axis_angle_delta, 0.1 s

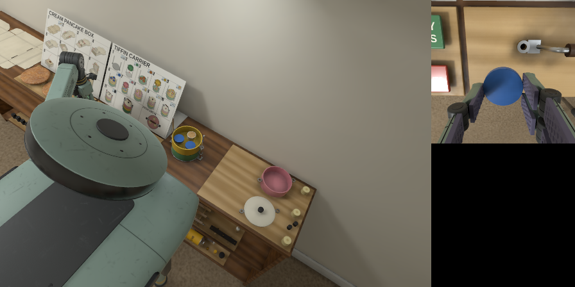R 465 574 91, 0 0 -100, 1 -100 0, 45. Base. Camera -34 -275 1037, 57 21 -79, 52 -84 15

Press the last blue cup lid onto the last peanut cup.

position: 1.5 -4.5 2.4; rotation: -0.21 -0.09 -0.97 0.5; gripper: 3.7
base: 0.0 0.0 0.0
